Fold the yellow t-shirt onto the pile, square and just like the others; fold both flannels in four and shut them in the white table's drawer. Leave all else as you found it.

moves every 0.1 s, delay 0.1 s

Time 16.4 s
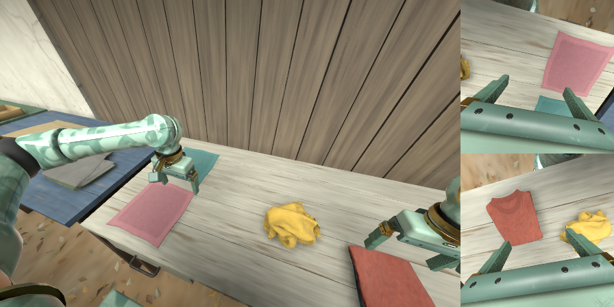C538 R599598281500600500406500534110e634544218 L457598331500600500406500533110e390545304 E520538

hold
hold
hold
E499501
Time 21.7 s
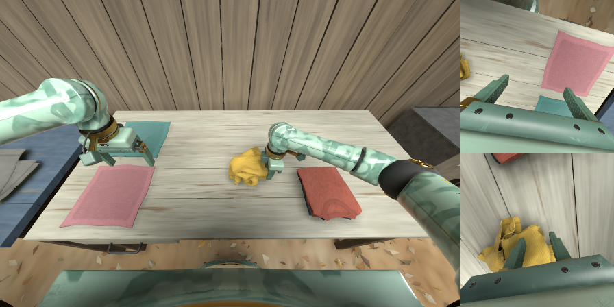C552 R541638333500600499497499400047e595571288 L424593315500600500400500500110e371539267 E500552

R500518499
R500516500
R500514500
R500509500
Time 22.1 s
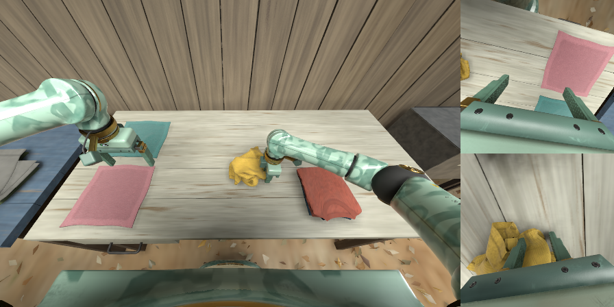C552 R541644334500600500497500400046e594574288 L424593315500600500400500500110e371539267 E500552

hold
hold
hold
hold
hold
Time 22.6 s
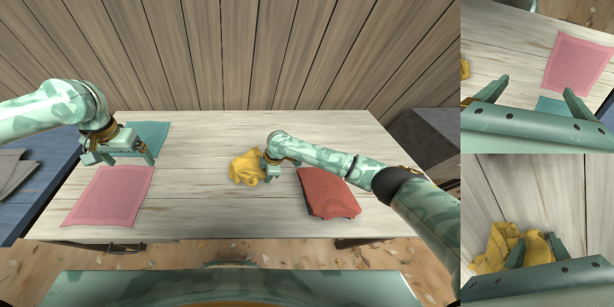C552 R541644334500600501497501400046e594574288 L425593315500600500400500500110e371540267 E500552

hold
R501507499498499500486
hold
R500507498498500500500
R500507497
R500507497498500500490
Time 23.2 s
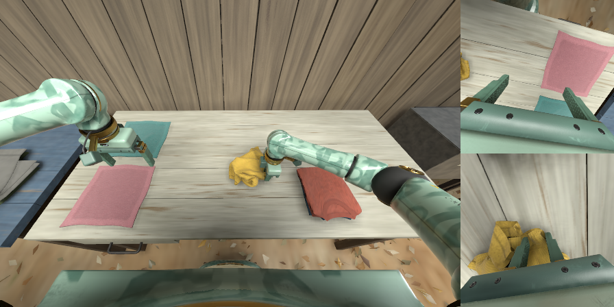C552 R541644334500600501498501400033e594574287 L425593315500600500400500500110e371539267 E500552

hold
R501507496498500500497
hold
R501507496498500499490
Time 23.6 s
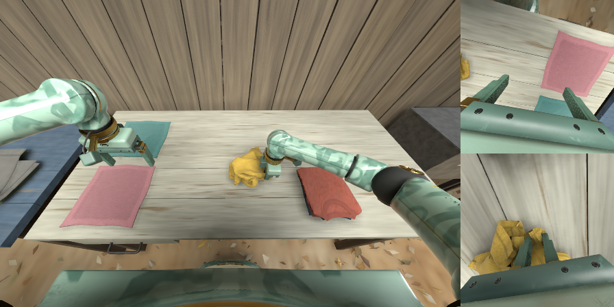C552 R541644334499600501497501400021e594574287 L425593315500600500400500500110e371539267 E500552

hold
hold
hold
R500507497498500500493
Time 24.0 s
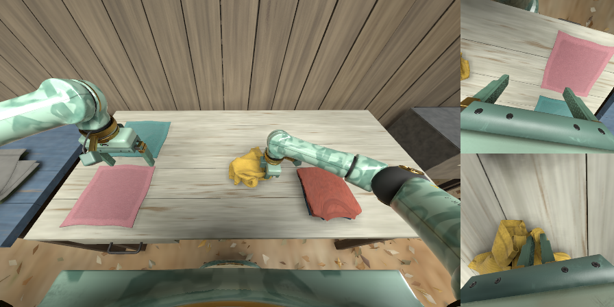C552 R541644334500600501497501400013e594574287 L425593315500600500400500500110e371539267 E500552

hold
R500508497
hold
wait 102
R499494498
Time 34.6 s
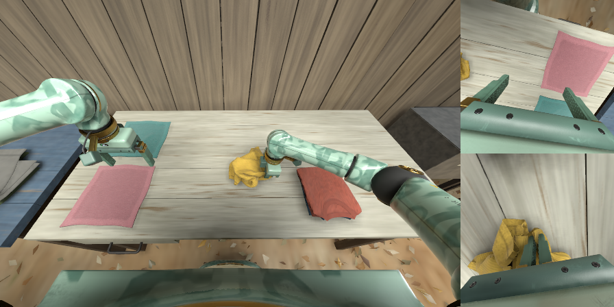C552 R541644334500600501497501400007e594574288 L425593315500600500400500500110e371539267 E500552

R497480498
R496470501
R496467501
R497467501
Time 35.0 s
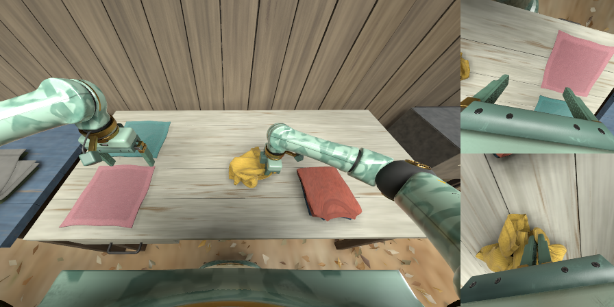C552 R539633334500600500497500400005e595569290 L424593315500600500400500500110e371539267 E500552

R497467501500499500490
R496467501
R496469501
R498481500
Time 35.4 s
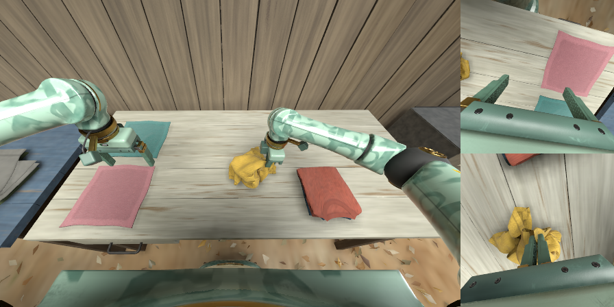C552 R538620335500600500498500400004e596562293 L424593315500600500400500500110e371539267 E500552

R500493500
hold
hold
hold
hold
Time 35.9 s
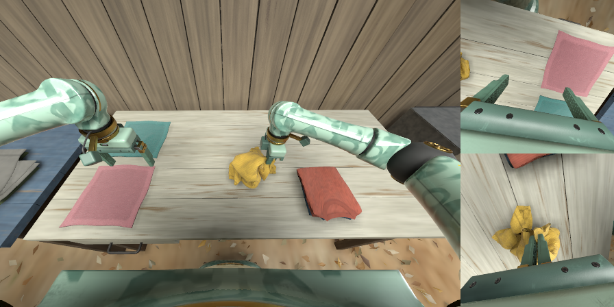C552 R538618335500600500498500400004e597561293 L424593315500600500400500500110e371539267 E500552

hold
R494484501499500502500
R488468502499500504500
R486461502500500506500
R486461501500500507500
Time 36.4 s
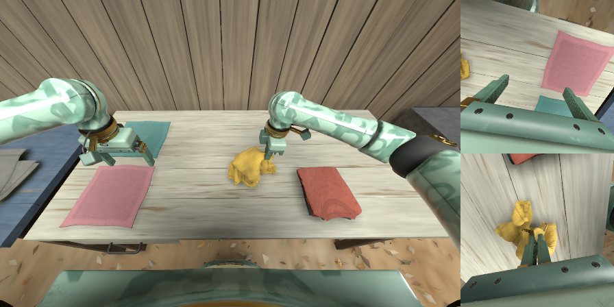C552 R534609335496600500498500400004e596558295 L424593315500600500400500500110e371539267 E500552

R486461502500500507500
R486461502500500507500
R486461502499500508500e498486505
R487461501499500508500e498487504
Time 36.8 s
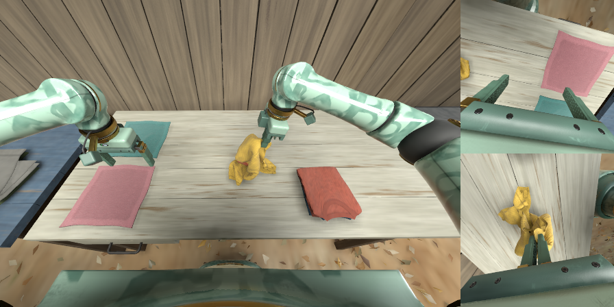C552 R527590336483599500498499400004e596548298 L424593315500600500400500500110e371539267 E500552

R487461501500500508500
R486460501500500509500
R486461500499500510500
R487460500500500510500
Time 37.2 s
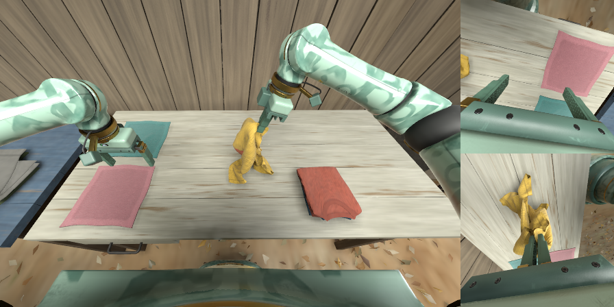C552 R522574337471596499498498400004e595542299 L424593315500600500400500500110e371539267 E500552

R488460500500500510500
R487459499500500510500
R487459499500500511500
R487459499500500511500
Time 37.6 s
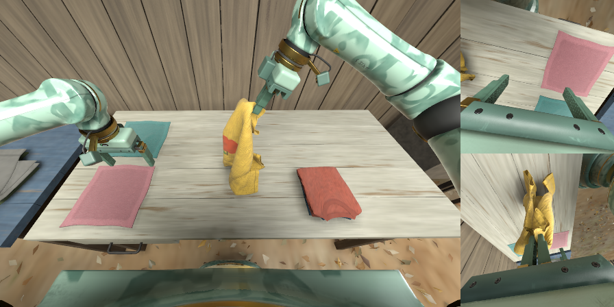C552 R517558337459591500498499400004e595537300 L424593315500600500400500500110e371539267 E500552

R487458499499500512500
R487459500499500513500
R487459500500500513500
R487458499500500514500e494496503
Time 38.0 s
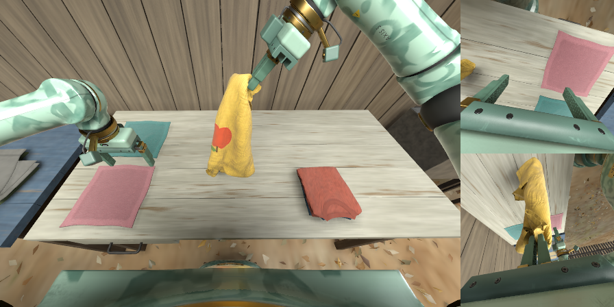C552 R510539337441581499498498400004e593531301 L424593315500600500400500500110e371539267 E500552

R487457499500500514500
R487457500500500515500
R488456500500500515500
R488457499500500516500
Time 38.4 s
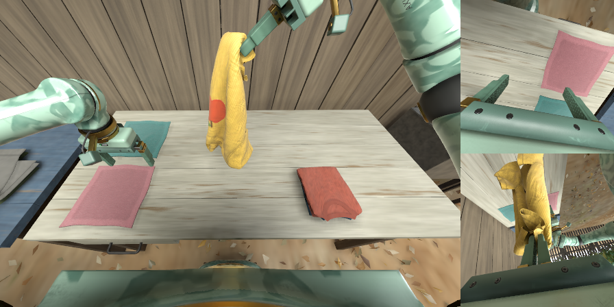C552 R506522337427569499499497400004e590529302 L424593315500600500400500500110e371539267 E500552

R488456499500500516500
R489459499499500516500
R493474499500500510500
hold
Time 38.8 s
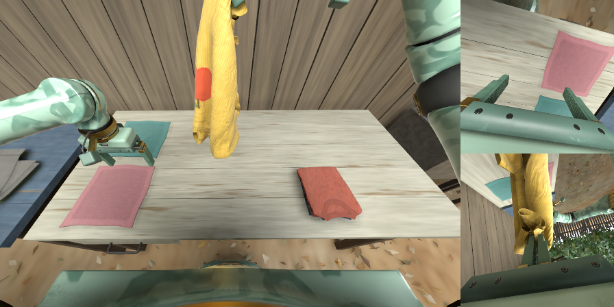C552 R501504337414551499500497400004e587527303 L424593315500600500400500500110e371539267 E500552

hold
hold
hold
hold
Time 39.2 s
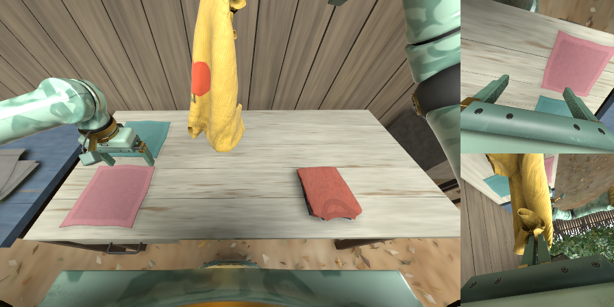C552 R501504337414550499500497400004e587527303 L424593315500600500400500500110e371539267 E500552

hold
hold
hold
hold
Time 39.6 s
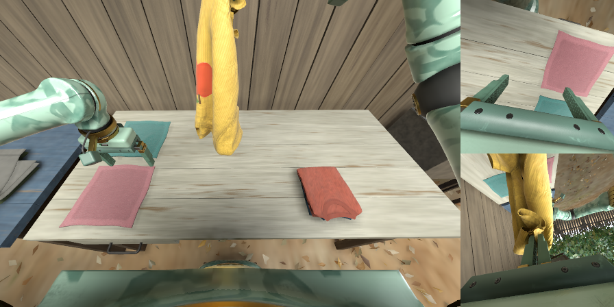C552 R501504337414551499500497400004e587527303 L424593315500600500400500500110e371539267 E500552

hold
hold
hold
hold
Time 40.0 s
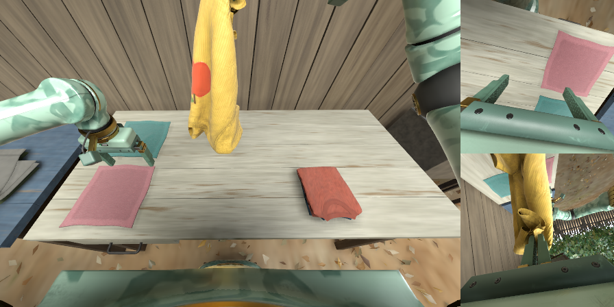C552 R501504337414551499500497400004e587527303 L424593315500600500400500500110e371539267 E500552

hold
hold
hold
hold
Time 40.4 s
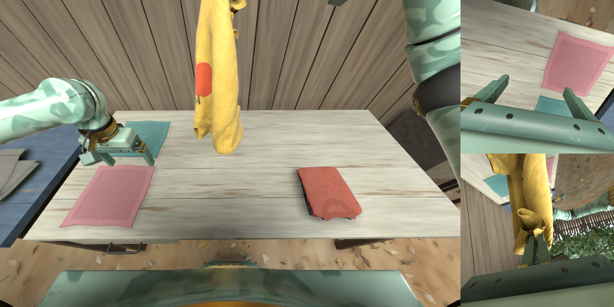C552 R501504337414551499500497400004e587527303 L424593315500600500400500500110e371539267 E500552

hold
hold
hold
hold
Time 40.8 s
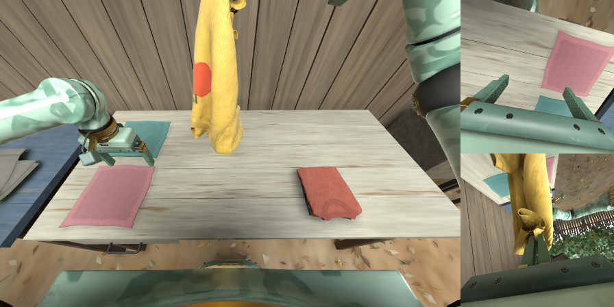C552 R501504337414551499500497400004e587527303 L424593315500600500400500500110e371539267 E500552

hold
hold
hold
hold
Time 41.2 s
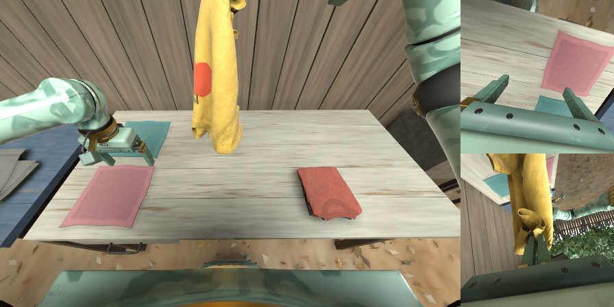C552 R501504337414551499500497400004e587527303 L424593315500600500400500500110e371539267 E500552

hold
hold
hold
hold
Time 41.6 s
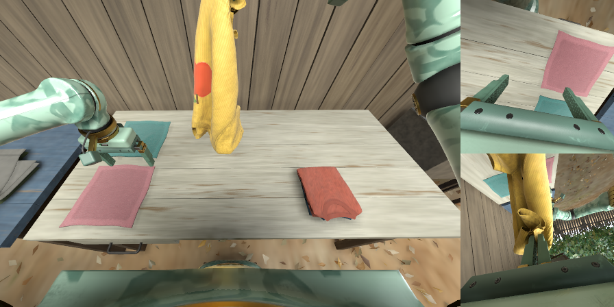C552 R501504337414551499500497400004e587527303 L424593315500600500400500500110e371539267 E500552

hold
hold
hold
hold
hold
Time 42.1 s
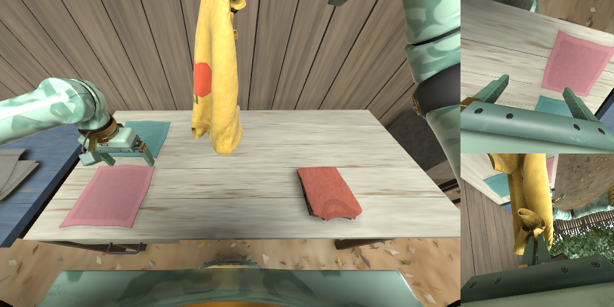C552 R501504337414551499500497400004e587527303 L424593315500600500400500500110e371539267 E500552

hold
L504500503500505496500
L509500507500510492495
L510500508501512491500
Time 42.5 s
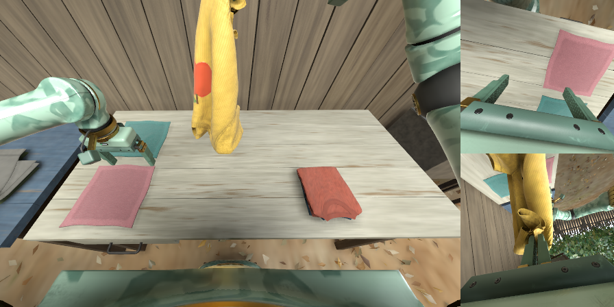C552 R501504337414551499500497400004e587527303 L426593316504600500400504505109e371540267 E500552

L510500508502513491500
L510500507502513490500
L510500507502512490496
L510500508502512491500
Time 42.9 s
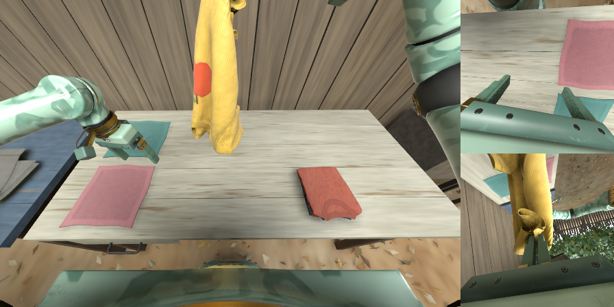C552 R501504337414551499499497400004e587527303 L430593319518598500404518523101e371542266 E500552

L510500508503512491497
L511500508504512490500
L510499508504511490500
R500499499 L510499508504511491500
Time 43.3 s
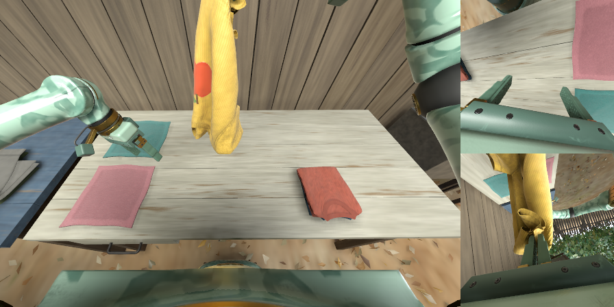C552 R501504337414551499500497400004e587527303 L435593324534594501415530543098e372545267 E500552

L510499508505512491495
L510500508505511491500
L510499507505511490500
L510499507506511490500
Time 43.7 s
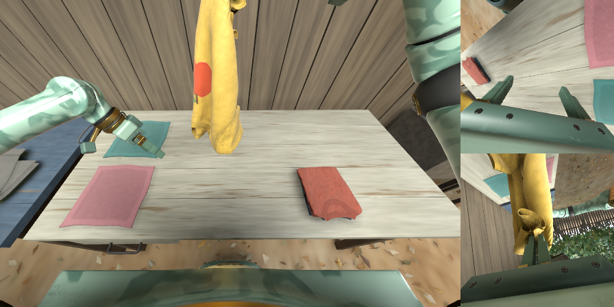C552 R501504337414551499499497400004e587527303 L439593327547588500428538558093e373548267 E500552

L510499508506511491496
L510499508507510491500
L510499508507510490500
L510499508507510490500
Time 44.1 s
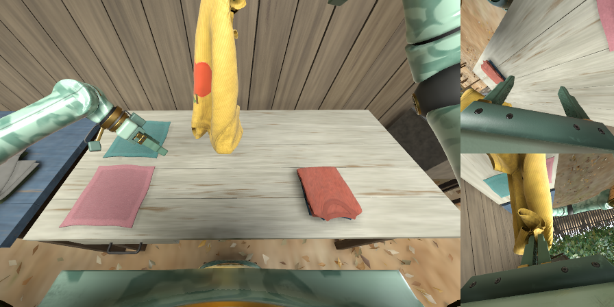C552 R501504337414551499499497400004e587527303 L443593331559581501444540572089e374552268 E500552

L510498508508509490495
L510499507508509491500
L510499507508509491500
L510498508509509491500
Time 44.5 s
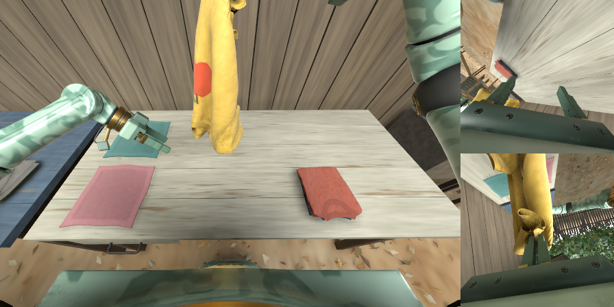C552 R501504337414551499499497400004e587527303 L447592335570571501461538584084e376556270 E500552

L510499508509508490495
L509498508509508490500
L509498508510508491500
L509498508510507491500
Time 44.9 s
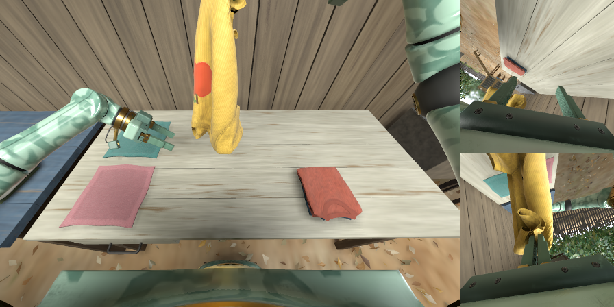C552 R501504337414551499499497400004e587527303 L451592338579562501475531592079e379560271 E500552

L510498508510507490496
L509498508510506490500
L509498508510506491497
L509498507510506491500
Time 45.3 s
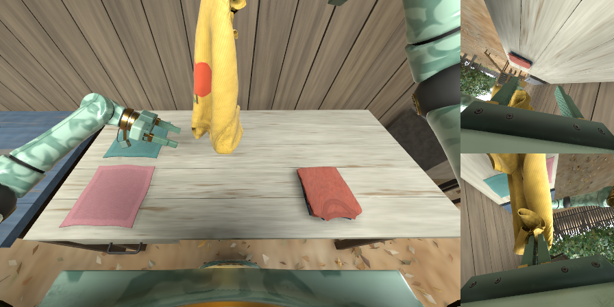C552 R501504337414551499499497400004e587527303 L455591342587549501489518598072e384566273 E500552

L509498508511506490500
L509498508511505490500
L509498507511504491500
L505499504507502495500
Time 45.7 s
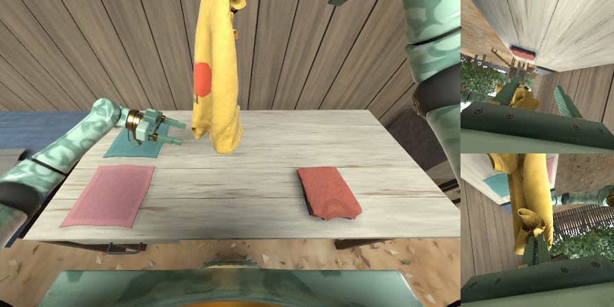C552 R501504337414551499499497400004e587527303 L459590346593536501498502600072e389572275 E500552

L502499501502501498497
L500499500500500500497
hold
hold
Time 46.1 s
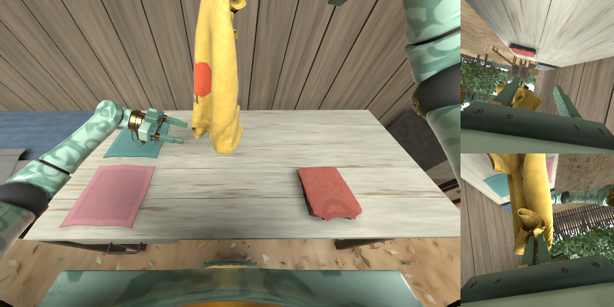C552 R501504337414551499500497400004e587527303 L459590346594534501499500600069e390573275 E500552

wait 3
L500499499
hold
hold
L502494505500500495500
L504489512500500489500
L504487515500500487500e521510510
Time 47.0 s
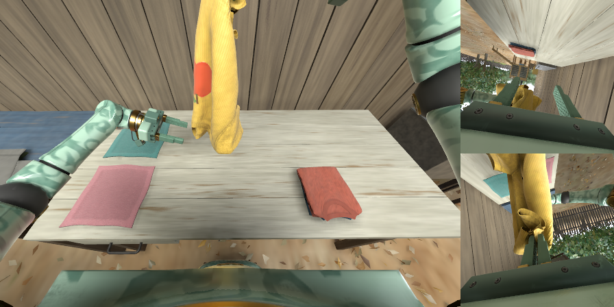C552 R501504337414551499500497400004e587527303 L460589347595532501499500600069e391573276 E500552

L504487515500500487500e524512510
L504488514500500487500e525510511
L504487514500500487500e525508512
L503487514500500487500e525505513
